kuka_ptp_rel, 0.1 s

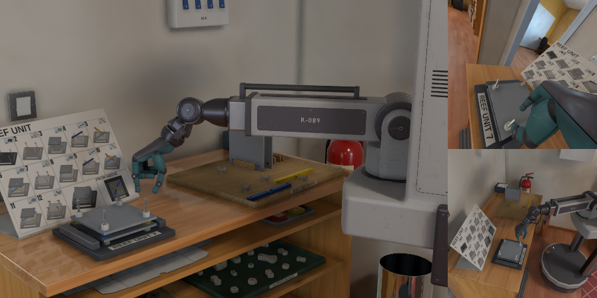R joints -13 90 25 15 -53 -8, 633 201 132, -4 16 -99, 94 34 2, 12, tips 15 26 122, 15 70 123, 6 36 86, -9 31 78, -18 32 69. Torso joints 684. Base. Camera -214 1448 627, 43 -86 -25, -90 -45 -1

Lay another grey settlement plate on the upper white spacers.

GRIP(13.3)
SET_thumb({thumb_x -0.1, thumb_y -1.6, thumb_z 0.9})
SET_index({index_x 0.0, index_y 2.6, index_z 0.5})
SET_middle({middle_x -0.1, middle_y 1.3, middle_z 2.1})
